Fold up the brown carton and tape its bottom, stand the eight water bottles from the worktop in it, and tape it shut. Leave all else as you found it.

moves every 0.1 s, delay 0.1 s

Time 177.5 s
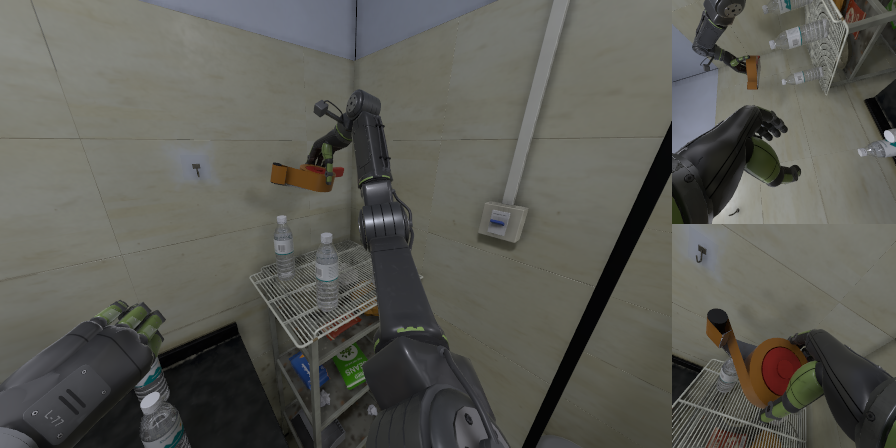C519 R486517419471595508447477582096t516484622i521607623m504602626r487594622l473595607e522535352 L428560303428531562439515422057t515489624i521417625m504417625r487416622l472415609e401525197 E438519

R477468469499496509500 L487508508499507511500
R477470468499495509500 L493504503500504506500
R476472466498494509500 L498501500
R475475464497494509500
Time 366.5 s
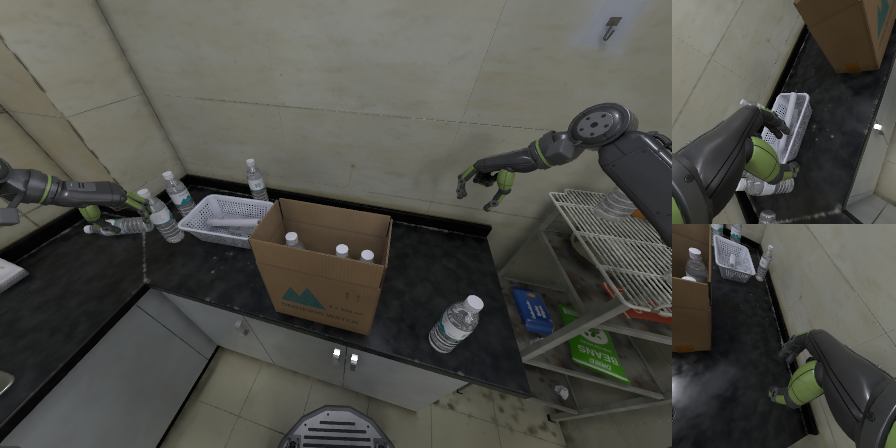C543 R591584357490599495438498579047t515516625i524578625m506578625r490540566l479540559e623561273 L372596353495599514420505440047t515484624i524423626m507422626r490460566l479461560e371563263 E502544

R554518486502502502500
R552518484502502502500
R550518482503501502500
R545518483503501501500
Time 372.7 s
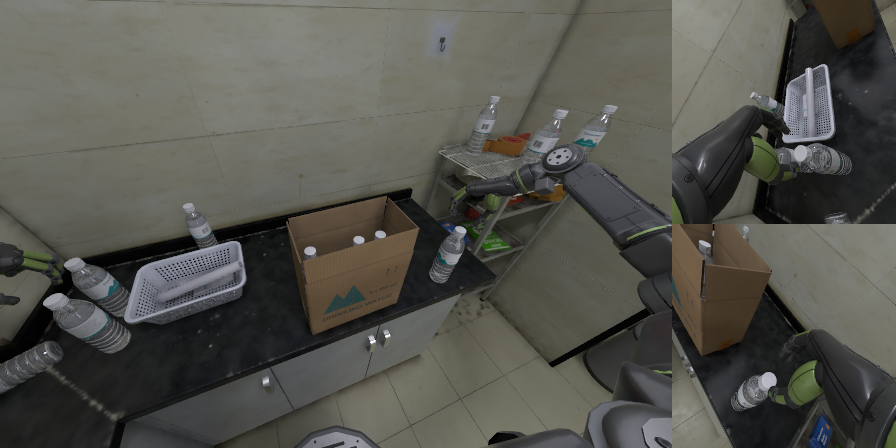C540 R593598373486599498423491564047t515516625i524578625m506578625r490540566l479540559e619565288 L348598316492599513437505423047t515484624i524423626m507422626r490460566l479461560e366563228 E488541

hold
Lt500503500i500497500m500498500
L501502499
L501507499
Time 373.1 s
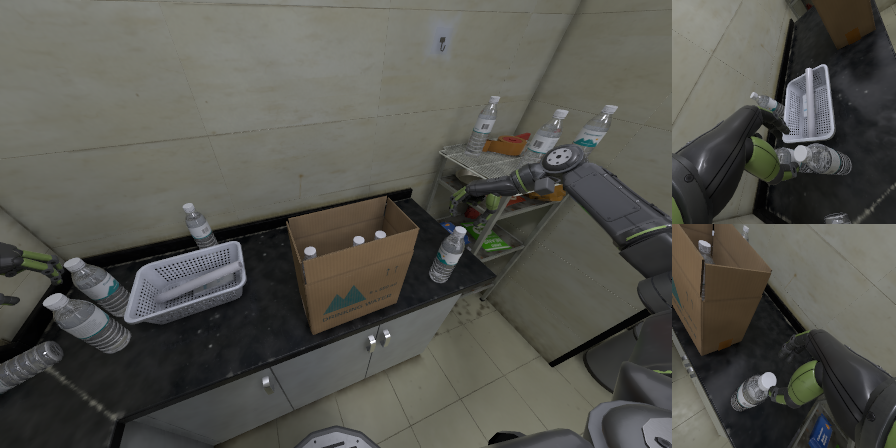C540 R593598373486599498423491564047t515516625i524578625m506578625r490540566l479540559e619565288 L348598316492599513436505423050t515485624i524421626m507421626r490460566l479461560e366564228 E488541

L500513499500501500500
L500517499
L500520499
L501520499
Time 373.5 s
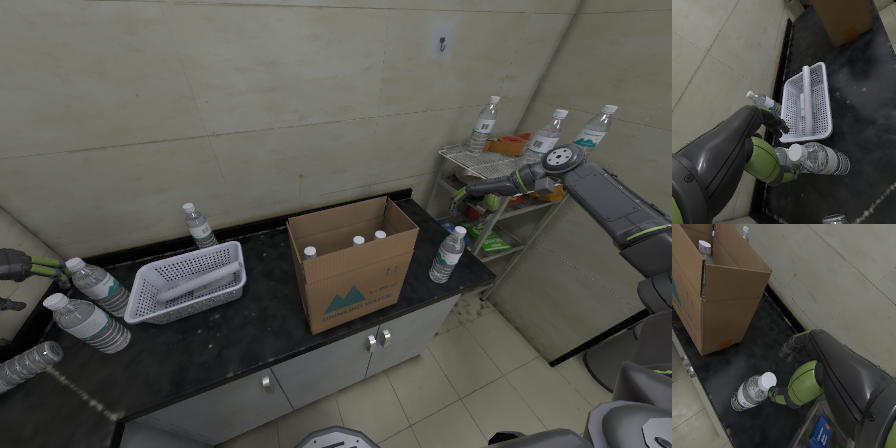C540 R593598373486599498423491564047t515516625i524578625m506578625r490540566l479540559e619565288 L348604316493599513436505424052t515487624i524420626m507420626r490460566l479461560e366565227 E488541

L501518499
L500515499
L500510499
L501506499
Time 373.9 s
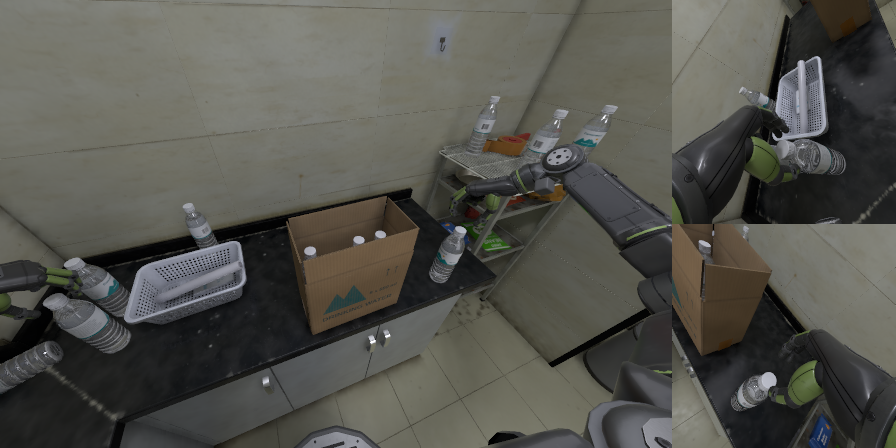C540 R593598373486599498423491564047t515516625i524578625m506578625r490540566l479540559e619565288 L348612316493599513436505424052t515487624i524420626m507420626r490460566l479461560e367567227 E488541

L501503499
hold
hold
hold
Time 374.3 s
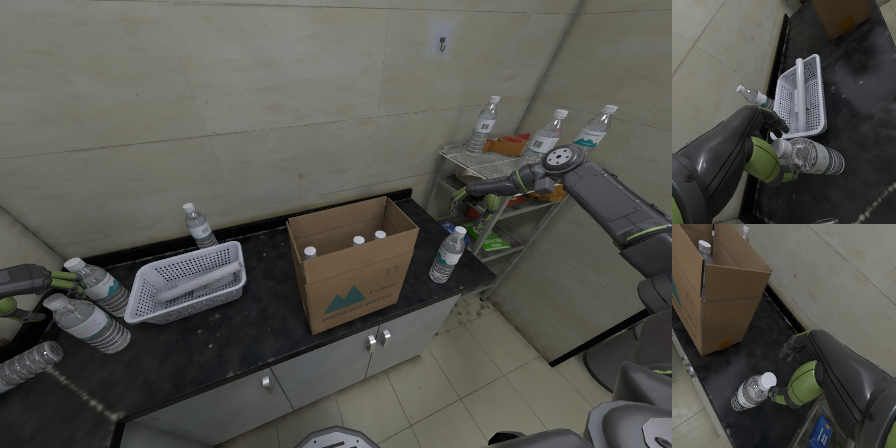C540 R593598373486599498423491564047t515516625i524578625m506578625r490540566l479540559e619565288 L348614316493599513436505424052t515487624i524420626m507420626r490460566l479461560e367567227 E488541

Lt500487500i500512500m500513500
hold
Lt500488500i500513499m500513499
Lt500492500
Lt500497500i500505500m500501500
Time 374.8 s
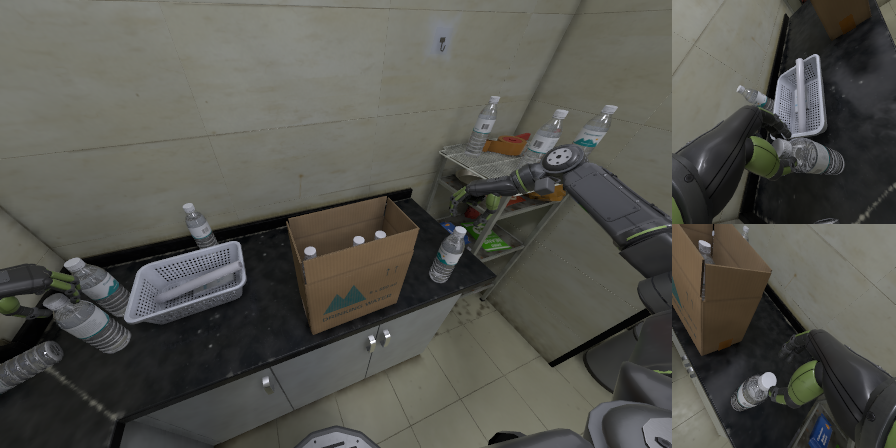C540 R593598373486599498423491564047t515516625i524578625m506578625r490540566l479540559e619565288 L348613316493599513436505424026t515474625i524434625m507433626r490460566l479461560e367567227 E488541

Lt501486496i499506499m499508497r500500499l500500499
Lt503470488i498513495m499516493r500500497l500500497
Lt505462481i497517492m499522489l501500497
Lt503471487i498512495m499519491r500500497l501499497
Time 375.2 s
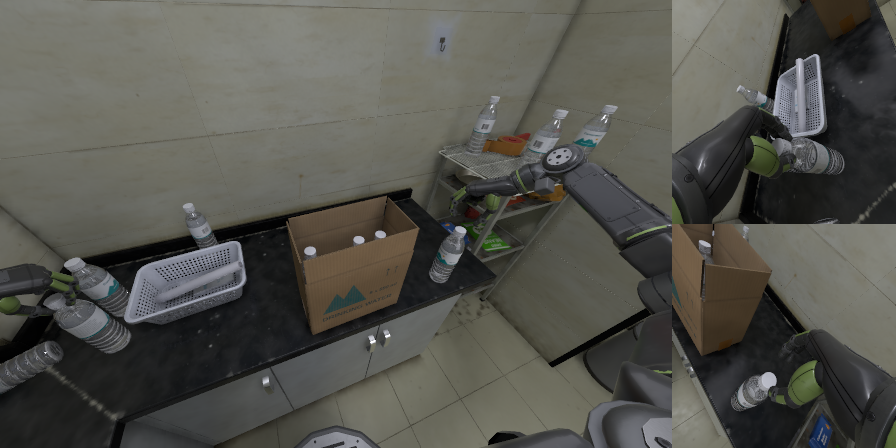C540 R593598373486599498423491564047t515516625i524578625m506578625r490540566l479540559e619565288 L348613316492599513436505424018t516469623i523439624m507433626r490460564l479461558e367567227 E488541

Lt501478492i499510497m498519493r500500497l501499497
Lt501480493i499509497m498518493r500500497
Lt501481493i499508498m499517493r500500497l500500498
Lt500484495i499505499m500513495r500500497l500500498
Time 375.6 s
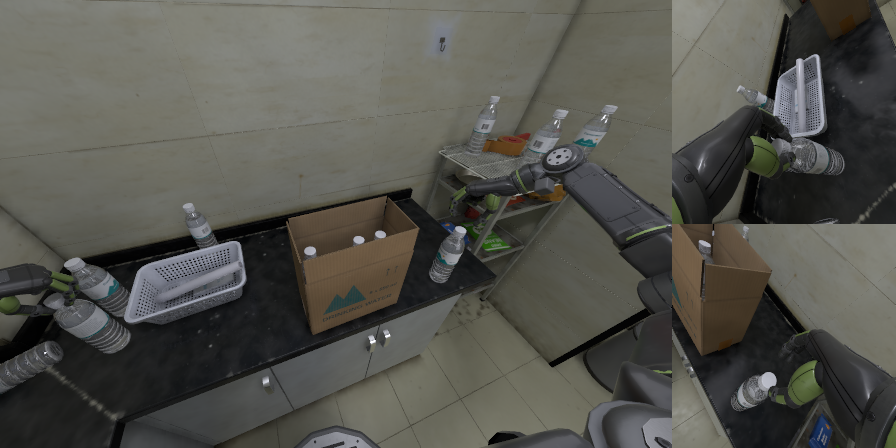C540 R593598373486599498423491564047t515516625i524578625m506578625r490540566l479540559e619565288 L348613316493599513436505424017t516469623i523441624m506434626r490460561l479460554e367567227 E488541

Lt500491498i500502500m500507498r500500499l500500499
Lt500499500i500500499m500501500r500500501l500500501
Lt500501500i500498500m500498500
Lt500503500i500496500m500496500
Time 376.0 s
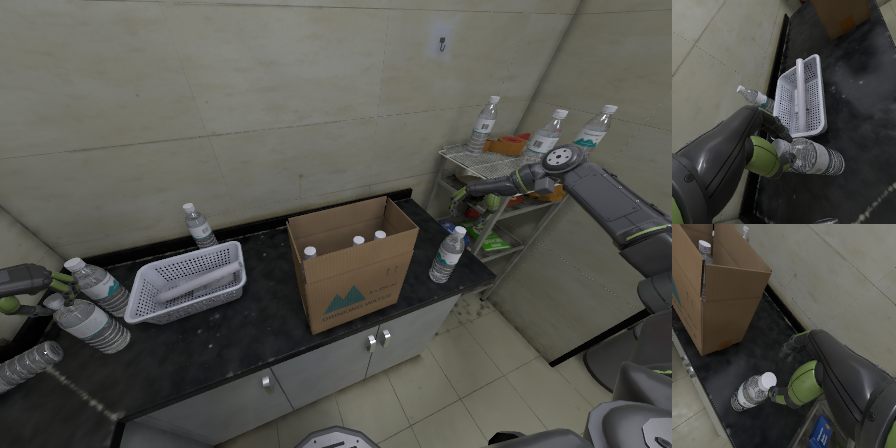C540 R593598373486599498423491564047t515516625i524578625m506578625r490540566l479540559e619565288 L348613316493599513436505424019t516471624i523440624m506433627r491460560l479460554e367567227 E488541

Lt500505500i500493501m500495499r500500502l500500502
Lt499505500i500492501m500497499l501501502
Lt499504500m500499499r500500502l501501503
Lm501501500r500500502
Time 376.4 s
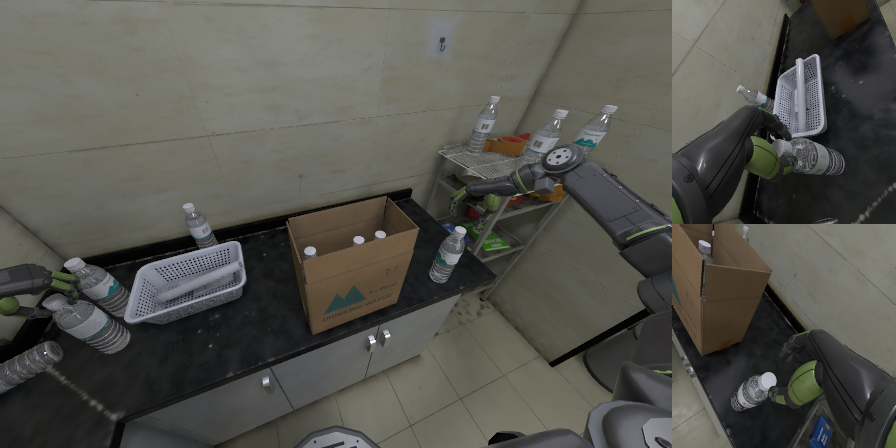C540 R593598373486599498423491564047t515516625i524578625m506578625r490540566l479540559e619565288 L348614316493599513436505424031t516476624i523432625m506429626r491460562l479461556e367567227 E488541

Lt499500500i501499500r500500502l500500502
Lm500501500r500500502l500500502
L499499499
L499499500r499500502
L499499501l500500501
